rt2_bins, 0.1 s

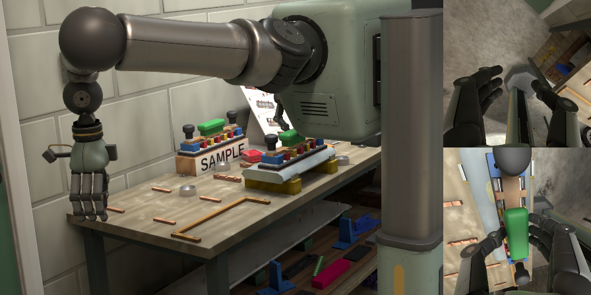R 404 -373 152, -19 2 -98, -98 1 19, 34, tips 0 -25 144, 23 26 147, 0 26 147, -23 26 147. L 413 396 157, 0 -2 -100, 50 -87 2, 50, tips 0 34 145, 23 -33 147, 0 -34 147, -23 -33 147. Base. Camera -567 1221 585, 60 -76 -25, -79 -60 -6

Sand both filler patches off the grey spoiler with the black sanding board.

0 128 120 128 128 128 128 216 128 128 128 128 128 128 128 128 128 128 128 128 128 128 128 128 128 128 153 128 128 128 128 128 128 128 128 128 128 128 128 128 128 128
